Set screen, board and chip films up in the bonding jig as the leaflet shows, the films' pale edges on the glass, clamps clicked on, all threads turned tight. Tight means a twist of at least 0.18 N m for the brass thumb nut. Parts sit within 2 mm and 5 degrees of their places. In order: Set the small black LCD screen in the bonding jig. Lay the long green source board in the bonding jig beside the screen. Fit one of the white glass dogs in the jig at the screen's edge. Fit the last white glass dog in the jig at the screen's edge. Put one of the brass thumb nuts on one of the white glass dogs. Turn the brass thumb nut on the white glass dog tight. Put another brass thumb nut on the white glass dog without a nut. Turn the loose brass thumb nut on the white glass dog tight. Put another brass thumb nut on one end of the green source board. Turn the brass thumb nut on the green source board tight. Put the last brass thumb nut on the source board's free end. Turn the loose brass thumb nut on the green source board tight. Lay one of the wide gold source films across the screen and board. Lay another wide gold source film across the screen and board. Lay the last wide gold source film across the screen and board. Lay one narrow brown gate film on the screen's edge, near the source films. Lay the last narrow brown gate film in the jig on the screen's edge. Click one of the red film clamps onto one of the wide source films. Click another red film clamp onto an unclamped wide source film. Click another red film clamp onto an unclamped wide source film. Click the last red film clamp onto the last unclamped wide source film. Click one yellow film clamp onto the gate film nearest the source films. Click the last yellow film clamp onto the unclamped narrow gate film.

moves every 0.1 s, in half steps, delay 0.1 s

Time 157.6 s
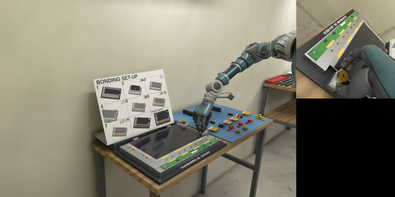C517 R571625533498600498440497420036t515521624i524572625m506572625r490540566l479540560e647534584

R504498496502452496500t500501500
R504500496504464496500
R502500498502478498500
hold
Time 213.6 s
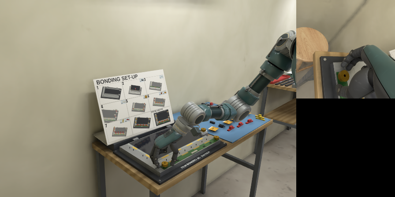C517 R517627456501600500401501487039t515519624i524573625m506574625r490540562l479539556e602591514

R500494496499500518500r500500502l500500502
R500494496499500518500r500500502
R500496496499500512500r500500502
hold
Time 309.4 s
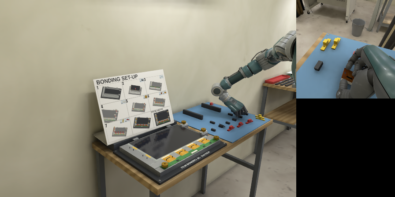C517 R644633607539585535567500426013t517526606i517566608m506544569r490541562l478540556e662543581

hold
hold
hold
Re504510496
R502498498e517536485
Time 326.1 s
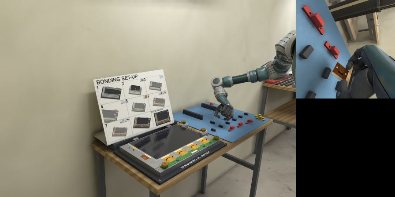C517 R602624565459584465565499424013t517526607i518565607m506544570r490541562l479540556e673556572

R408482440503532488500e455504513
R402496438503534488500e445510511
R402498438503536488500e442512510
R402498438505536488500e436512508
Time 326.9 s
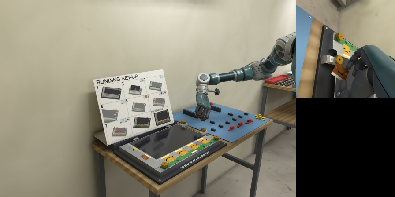C517 R564619543464593489523497403013t517526607i518565607m506544570r490541562l479540556e651558576

R402500438503536490500
R402498438503536490500
R402498438499538488500
R402498438497536488500
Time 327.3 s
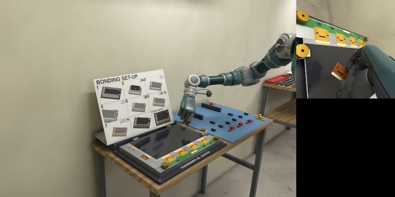C517 R544619531471596500497499400013t517526607i518565607m506544570r490541562l479540556e634566570

R402500438495536488500
R402500438495536488500
R402500440495536490500
R402500440495536490500
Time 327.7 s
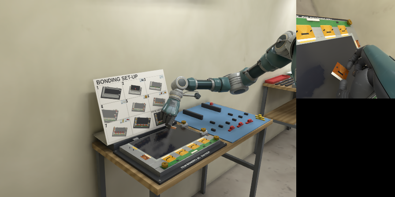C517 R523619519481598503471497404013t517526607i518565607m506544570r490541562l479540556e615573559

R404500440495536488500
R404500438495536488500
R402500438495536488500
R402500440495536490500
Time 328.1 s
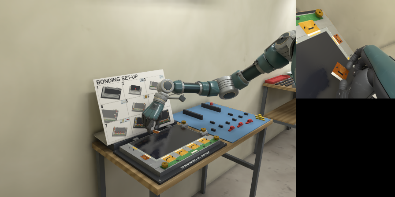C517 R503619507491600503447497415013t517526607i518565607m506544570r490541562l479540556e597574544

R410512443495532490500
R423536451498528492500
R448552465498520494500
R477556481500510498500
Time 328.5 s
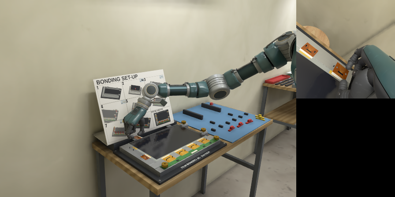C517 R484622495499600500429500430013t517526607i518565607m506544570r490541562l479540556e580568525

R496542494
R504520498
hold
hold
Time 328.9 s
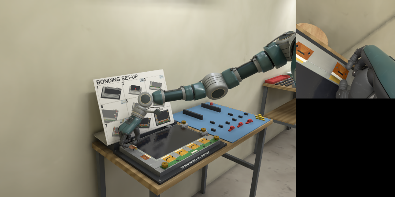C517 R480631493501600500426500433013t517526607i518565607m506544570r490541562l479540556e576565517

hold
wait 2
R506496500
hold
hold
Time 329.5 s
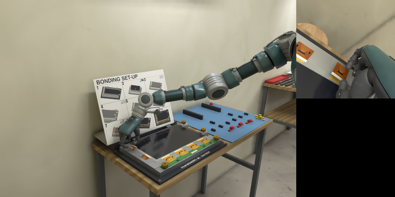C517 R480631493500600500426500433013t517526607i518565607m506544570r490541562l479540556e576565518

R504498498
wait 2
R504496498504498502500
R502496496508494503500
R502494498510494503500
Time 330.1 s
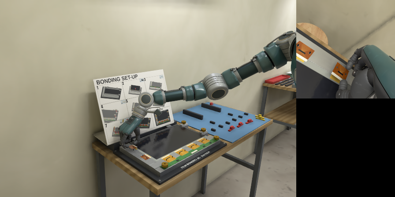C517 R481631493500600501426500433013t517526607i518565607m506544570r490541562l479540556e577566518

R500494496508494503500
R502500498506496504500
R502504498
R504504500502498502500
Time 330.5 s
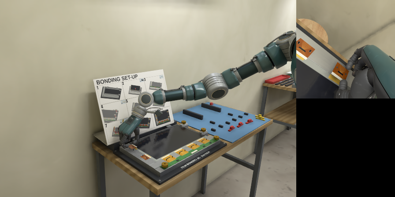C517 R480630493497600507429503430013t517526607i518565607m506544570r490541562l479540556e576565518

hold
hold
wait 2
R506500500
R506502500
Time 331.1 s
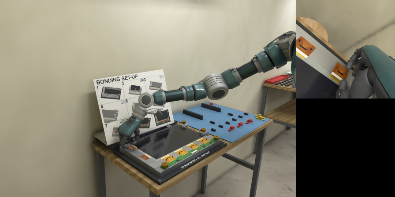C517 R480631493497600507430503429013t517526607i518565607m506544570r490541562l479540556e576566517

R504504498
R502502496
R504502498
hold
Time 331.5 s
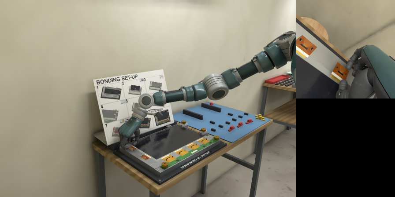C517 R480632493497600507430503429013t517526607i518565607m506544570r490541562l479540556e576566517

hold
hold
Ri500499500
Ri500499500
Rt500499500i500501500
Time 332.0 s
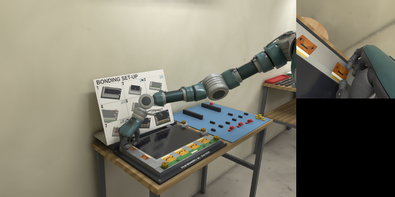C517 R480632493497600507430503429013t517526607i518565607m506544570r490541562l479540556e577566517

Rt500498500i500502500
Rt500497500i500503500
Rt499497500i499505500m500500502r500500501l500500501
Rm500500503r500500502l500500502
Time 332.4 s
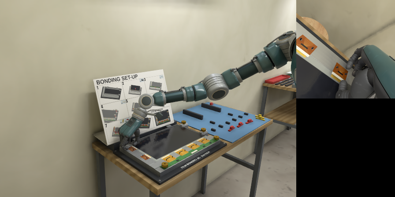C517 R480632494497600507430503429016t517524607i517567608m506544570r490541562l479540556e577566517

Rt500499500m500500503
Ri500501500m500500502r500500502
Rm500500502l500499501
Rr500500502
Rl500499501
hold
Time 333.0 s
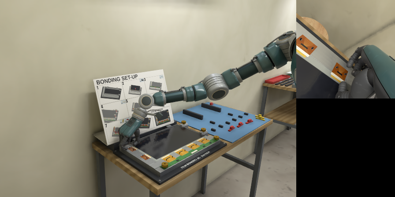C517 R480632494497600507430503429020t517522607i517571608m506543574r491540566l479539559e577566517

R504488498
R504472498
R504454500
R504442498
R502442498
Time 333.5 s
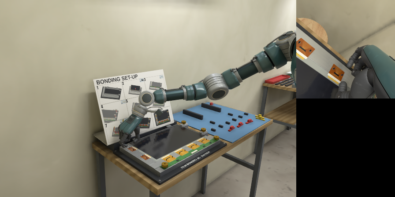C517 R480628493497600507430503429020t517522607i517571608m506544574r491541566l479539559e577566519

R502454498
R502470498
R504486500
hold
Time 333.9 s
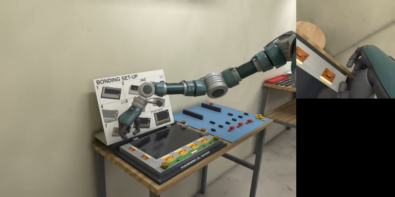C517 R480618493497600507430503429020t517522607i517571608m506544574r491541566l479539559e578565522

R504498498
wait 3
Rt500498504i500504506m499500504
Rt501490513i501515515m499504522
Rt502477517i501527516m498527543
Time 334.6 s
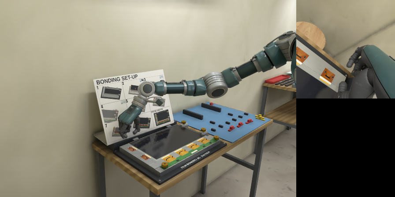C517 R480618493497600507430503429021t517521608i517572610m506543575r491541566l479539559e578565523

Rt498471511i504528508m500552543
Rt498477503i506515501m500555525
Rt497489499i506506499m502536506
Rt499496499m501516500
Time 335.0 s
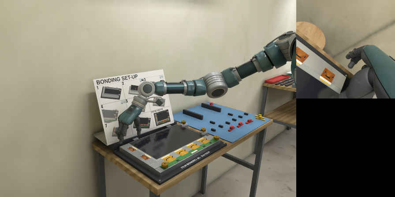C517 R480618493497600507430503429090t516492624i521604625m505591625r491541566l479539559e578565523

hold
hold
hold
R527498510500508500500t500510501i500490501m500494500
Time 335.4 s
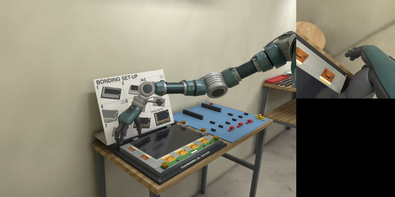C517 R480618493497600507430503429096t515488623i524606624m506606625r491541566l479539559e578565523

R552498525500516500500t500516501i500485501m500489500
R581500539500524500500t500515501i500486501m500488500
R595498544498530500500t500512500i500488500m500488500
R603500548498532498500t500513500i500488500m500488500
